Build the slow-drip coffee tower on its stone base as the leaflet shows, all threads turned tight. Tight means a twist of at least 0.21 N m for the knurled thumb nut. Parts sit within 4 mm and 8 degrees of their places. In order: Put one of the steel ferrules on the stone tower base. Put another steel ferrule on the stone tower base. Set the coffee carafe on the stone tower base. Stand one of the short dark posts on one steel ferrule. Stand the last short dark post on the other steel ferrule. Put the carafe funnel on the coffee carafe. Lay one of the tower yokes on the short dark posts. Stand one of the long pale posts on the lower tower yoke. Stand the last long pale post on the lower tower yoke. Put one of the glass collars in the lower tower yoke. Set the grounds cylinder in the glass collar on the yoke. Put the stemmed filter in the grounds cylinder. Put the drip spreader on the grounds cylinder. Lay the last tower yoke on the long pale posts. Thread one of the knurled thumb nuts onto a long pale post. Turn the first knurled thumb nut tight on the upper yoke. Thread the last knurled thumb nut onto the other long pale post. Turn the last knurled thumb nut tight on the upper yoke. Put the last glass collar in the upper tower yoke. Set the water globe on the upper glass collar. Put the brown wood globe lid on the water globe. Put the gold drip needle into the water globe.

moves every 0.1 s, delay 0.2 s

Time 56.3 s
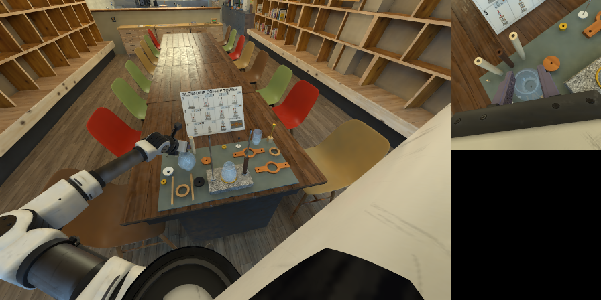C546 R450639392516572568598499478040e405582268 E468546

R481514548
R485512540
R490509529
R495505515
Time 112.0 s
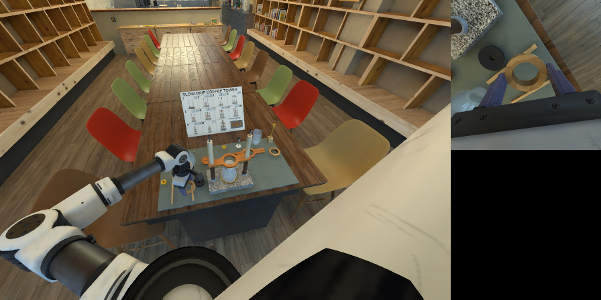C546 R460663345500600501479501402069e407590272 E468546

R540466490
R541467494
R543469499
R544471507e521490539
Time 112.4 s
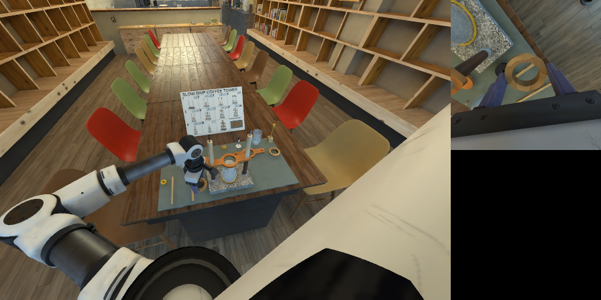C546 R476649340500600501478501402069e409583278 E468546

R544475515e525492542
R542481524
R538486531
R530491537
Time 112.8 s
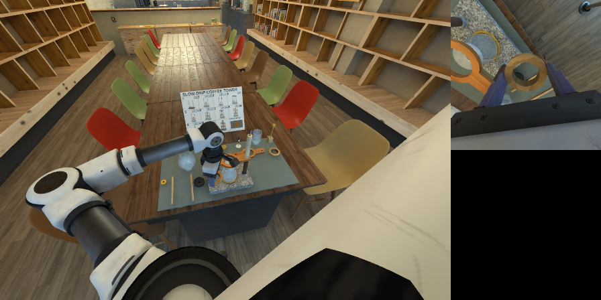C546 R494637342500600500478500402069e417579293 E468546

R520494539
R504500540
R492504539
R485507532
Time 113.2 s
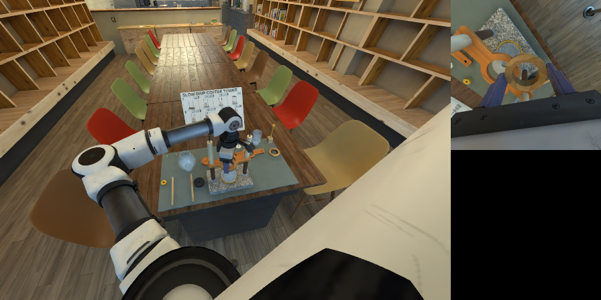C546 R506633356500600500478500402069e429577308 E468546

R485506523
R490504512
R495501504
hold
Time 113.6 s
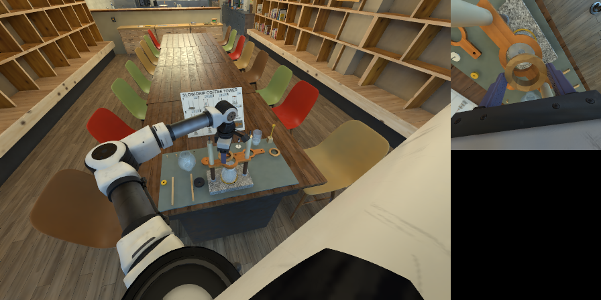C546 R502635369501600500478500402069e432578310 E468546

hold
R507501498
R514503497
R517506496
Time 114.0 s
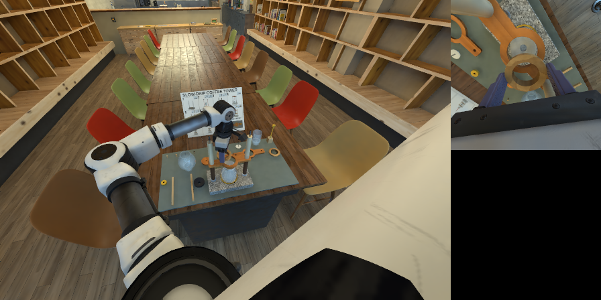C546 R501636370501600500478500402069e432578310 E468546

R514508497
R508508498
R503507499
R501507500
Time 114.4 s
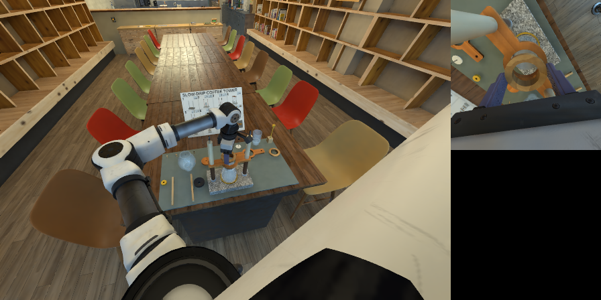C546 R507638369500600500478500402069e435579313 E468546

R500507500
R500507500
R500507500
hold
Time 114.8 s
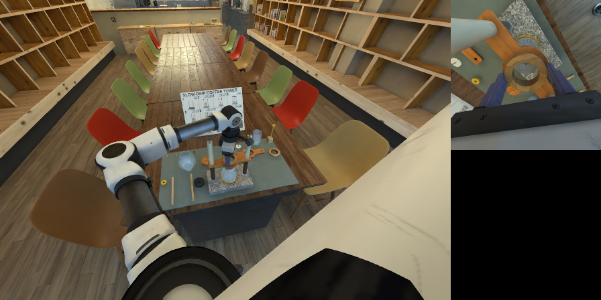C546 R508641369501600500478500402069e435580313 E468546

R500502500
hold
hold
R500501500500500501512
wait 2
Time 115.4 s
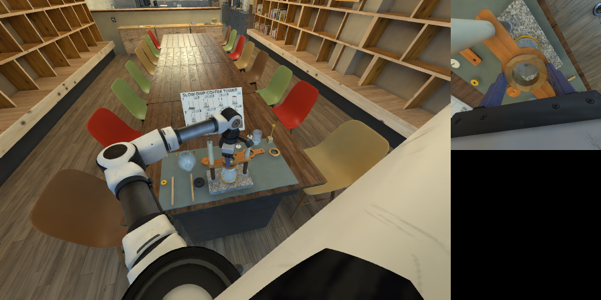C546 R508642369501600500478500402069e435581313 E468546

hold
hold
hold
R499494500
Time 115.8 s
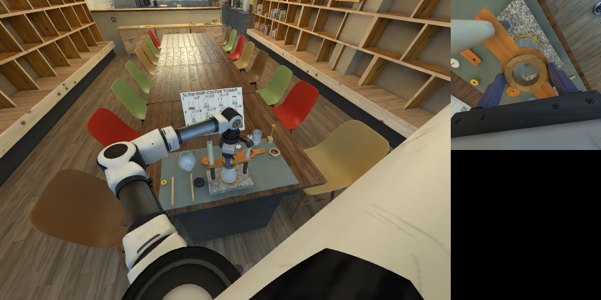C546 R508642369500600500478500402081e435581313 E468546

R499483500e498496499
R500468500
R501456500
R501454500
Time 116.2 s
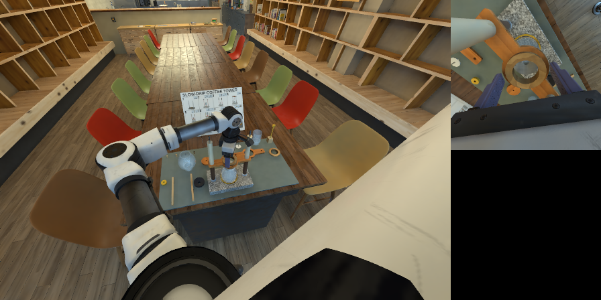C546 R507639368500600500478500402081e435580313 E468546

R500464500
R500478500
R500490500
R500497500
